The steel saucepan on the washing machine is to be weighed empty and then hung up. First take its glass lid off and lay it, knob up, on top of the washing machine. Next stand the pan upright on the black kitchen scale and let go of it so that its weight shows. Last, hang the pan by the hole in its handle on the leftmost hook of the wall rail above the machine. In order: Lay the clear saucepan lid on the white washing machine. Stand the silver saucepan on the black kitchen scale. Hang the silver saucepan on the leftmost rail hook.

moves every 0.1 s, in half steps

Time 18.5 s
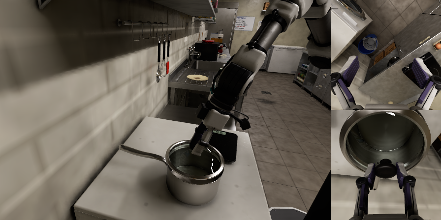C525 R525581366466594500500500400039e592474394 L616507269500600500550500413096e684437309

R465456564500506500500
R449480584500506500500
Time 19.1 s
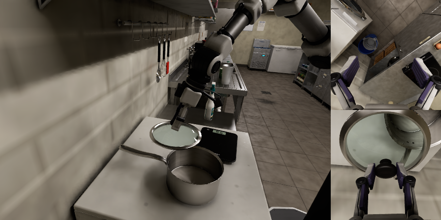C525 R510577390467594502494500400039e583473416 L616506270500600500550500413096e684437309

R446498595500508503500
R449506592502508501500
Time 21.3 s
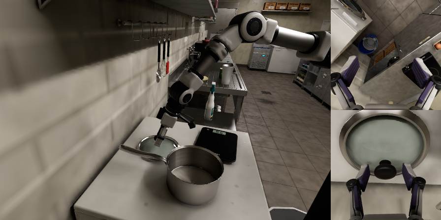C525 R497609411466594504488500401063e570501425 L616506270500600500550500413096e684437309

R504496501
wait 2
R504486498
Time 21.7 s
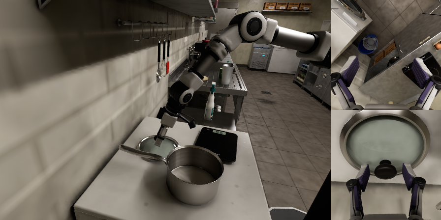C525 R497609411466594504488500401062e570501425 L616506270500600500550500413096e684437309

R504474498
R504462501
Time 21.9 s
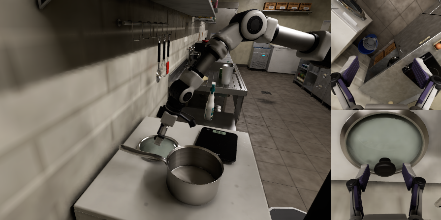C525 R497607411466594504488500401063e570499425 L616506270500600500550500413096e684437309

R506458502500500497500
R506448499496498495500
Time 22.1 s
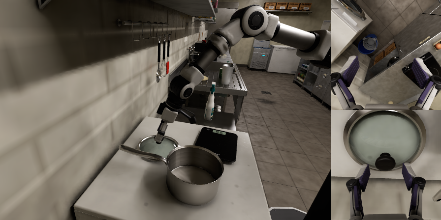C525 R498602411467594504488500401063e571496426 L616506270500600500550500413096e684437309

R505444496492496497500
R507446488481494498500
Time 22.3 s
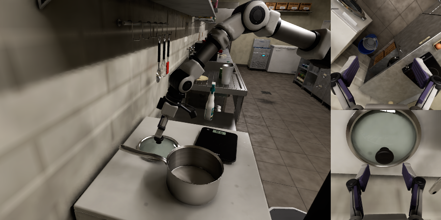C525 R498598411468595502489498401063e572492428 L616506270500600500550500413096e684437309

R510452477470494503497
R511458468464496508497
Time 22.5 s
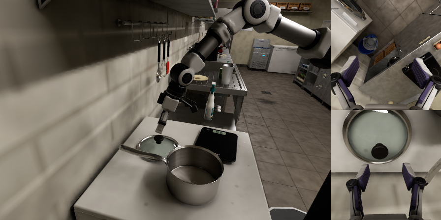C525 R498592409468594491492488401061e573488432 L616506270500600500550500413096e684437309

R515462464463500510500
R516468459466504515500
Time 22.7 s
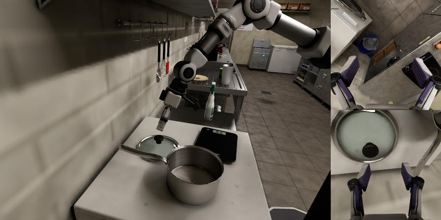C525 R499589405464591479493475403060e574485436 L616506270500600500550500413096e684437309

R516474455474506518500
R520484447490504520500
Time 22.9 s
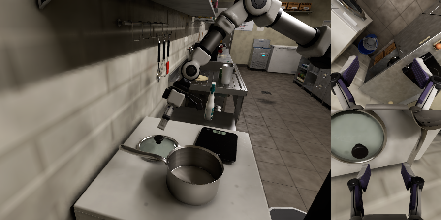C525 R501586400458586471493465406060e575482436 L616506270500600500550500413096e684437309

R523490440503500520496
R525496434511498518500
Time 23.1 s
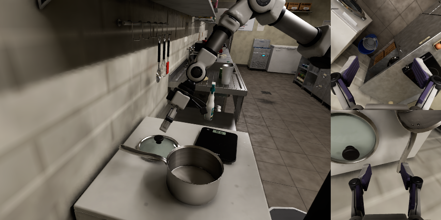C525 R502586395452583472495465406055e576480431 L616506270500600500550500413096e684437309

R525498434514498515500
R525498434513502512500
